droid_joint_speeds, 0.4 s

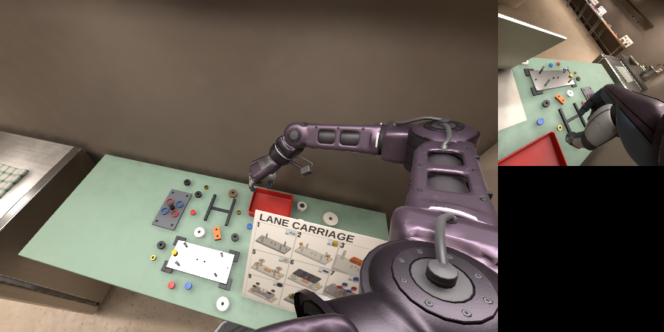R joints 63 65 -88 96 112 -47 -66, 428 -228 201, 0 0 -100, 18 98 0, 19, tips 13 18 105, 13 61 105, 5 37 62, -8 34 56, -18 33 50. Torso joints 862. Base. Camera 119 -37 757, 56 -27 -78, -44 -90 0

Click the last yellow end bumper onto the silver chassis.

[-0.31, 0.28, -0.02, 0.12, 0.06, 0.34, -0.14, 0.77, 0.000, 0.000, 0.000, 0.000, 0.000, 0.000, 0.000, 0.000, 0.000, 0.000, 0.000, 0.000, 0.000, 0.000, 0.000, 0.000, 0.000, 0.000, 0.000]
